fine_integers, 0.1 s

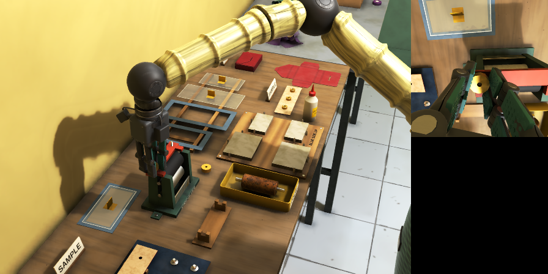R 799 56 139, 0 0 -100, -32 -95 0, 23. Camera 311 946 931, 30 -76 -58, -93 -37 0
79904,5591,13919,-30959,5071,56,2271

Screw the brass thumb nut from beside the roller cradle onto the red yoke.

79924,5561,13905,-30896,5427,51,4070
